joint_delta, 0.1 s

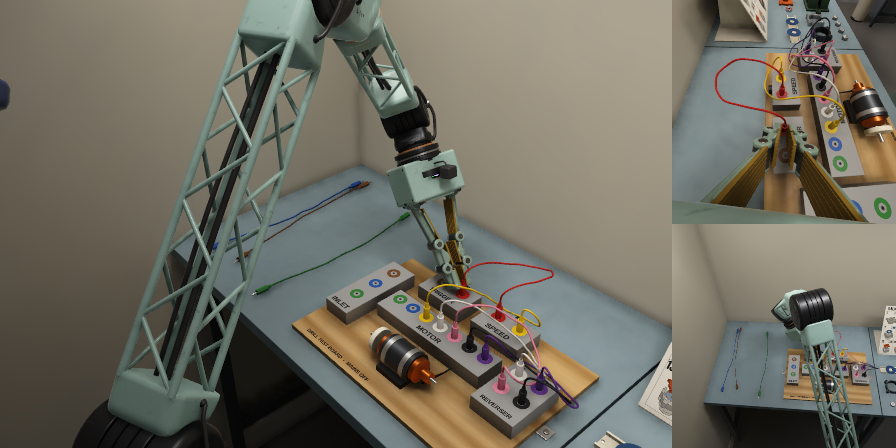R joints 67 39 101 -32 64 144, 146 -689 77, -56 8 -83, 18 98 -2, 11. Torso joints 28. Camera -551 133 897, 67 -51 -55, -62 -78 -4

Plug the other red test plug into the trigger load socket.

R500500500500500500511
